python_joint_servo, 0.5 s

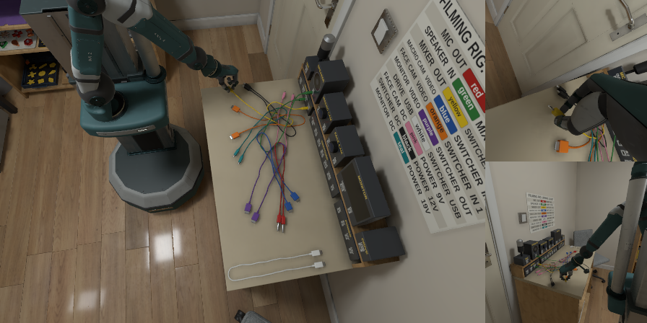R joints -96 14 133 -6 -22, 7 460 51, 22 10 -97, -41 91 0, 0, tips 15 36 124, 16 58 124, 7 45 63. Torso joints 506. Base. Camera 708 355 996, -37 10 -92, 17 99 4
arm.servo_j([-1.683, 0.237, 2.319, -0.102, -0.392])
arm.gripper.move(0.000)
arm.move_thumb(0.015, 0.036, 0.124)
arm.move_index(0.016, 0.058, 0.124)
arm.move_middle(0.007, 0.045, 0.063)
torso.move(0.506)
base.move(0.000, 0.000, 0.000)

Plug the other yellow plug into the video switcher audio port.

arm.servo_j([-1.676, 0.246, 2.248, -0.032, -0.348])
arm.move_thumb(0.016, 0.042, 0.122)
arm.move_index(0.016, 0.052, 0.122)
